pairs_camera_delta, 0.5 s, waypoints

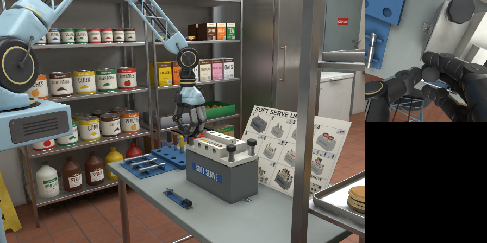R 25 38 1240, 3 97 23, 80 12 -59, 24, tips 0 -17 174, 30 3 173, 0 30 179, -30 4 173. Base. Camera 527, -3 -97 -23

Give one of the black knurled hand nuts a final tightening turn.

position x=+1 y=+1 z=+0 rotation rx=-0.1 ry=-1.3 rz=-0.4 grip=-15 thumb thumb_x=+0 thumb_y=+24 thumb_z=-12 index index_x=+0 index_y=-2 index_z=-1 middle middle_x=+0 middle_y=-23 middle_z=-7 ring ring_x=+0 ring_y=-2 ring_z=+0 | base forward=+0 left=+0 turn_left=+0.0
